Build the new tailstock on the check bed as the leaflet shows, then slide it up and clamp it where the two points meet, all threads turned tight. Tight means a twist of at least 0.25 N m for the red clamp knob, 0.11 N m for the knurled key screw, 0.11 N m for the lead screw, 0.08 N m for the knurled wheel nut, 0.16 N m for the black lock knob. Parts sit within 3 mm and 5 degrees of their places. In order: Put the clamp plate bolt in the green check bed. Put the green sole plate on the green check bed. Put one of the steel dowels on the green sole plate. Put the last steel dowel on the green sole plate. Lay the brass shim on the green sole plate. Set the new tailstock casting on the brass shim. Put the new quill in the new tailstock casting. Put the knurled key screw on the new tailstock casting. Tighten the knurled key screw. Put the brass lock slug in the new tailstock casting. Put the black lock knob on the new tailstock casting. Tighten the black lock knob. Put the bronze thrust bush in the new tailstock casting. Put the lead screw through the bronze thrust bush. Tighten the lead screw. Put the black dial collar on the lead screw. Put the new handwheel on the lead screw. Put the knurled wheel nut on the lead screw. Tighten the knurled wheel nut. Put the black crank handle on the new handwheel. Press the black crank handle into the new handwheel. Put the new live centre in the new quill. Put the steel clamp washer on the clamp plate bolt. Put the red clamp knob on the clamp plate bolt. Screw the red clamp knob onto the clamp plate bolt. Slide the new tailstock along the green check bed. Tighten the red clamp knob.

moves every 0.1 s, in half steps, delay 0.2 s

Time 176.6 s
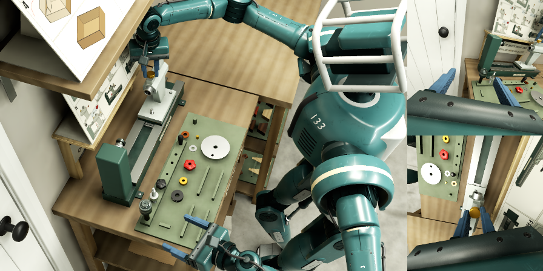C553 R470766508501600501400501496023e532728546 L492782389420527553555499583086e592747313

R499500498500562500500
R499500498500522500500
hold
hold
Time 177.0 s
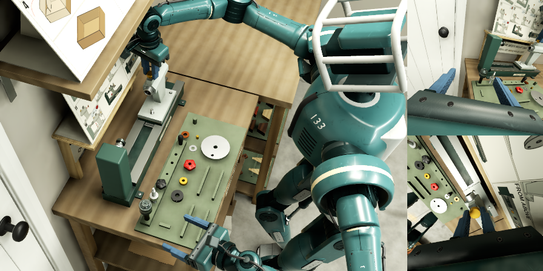C553 R470766508501600501420500560023e532728546 L492782389420527553555499583086e592747313

R499500498500452500510
R499500498500406500508e500494500
R499500498500392500500
R500500500500392500500
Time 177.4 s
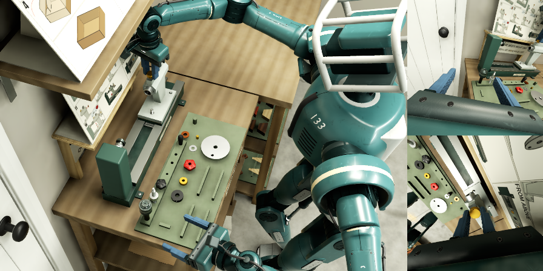C553 R470766508501600501413500550028e532729546 L492782389420527553555499583086e592747313

R501502502500390500500
R500500500500390500500e501498502
R500498500500390500500
R500498500500392500500
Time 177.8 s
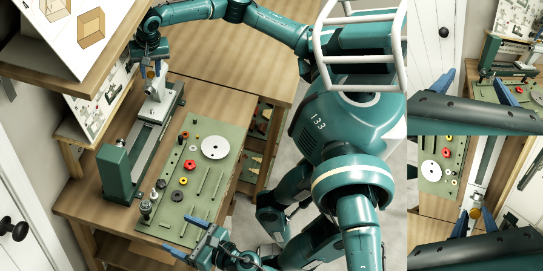C553 R470766508501600501405501469031e532728546 L492782389420527553555499583086e592747313

R500500500499392498500e499496498
R500500500502390499500
R500500500500390500500
R500500500500392500500
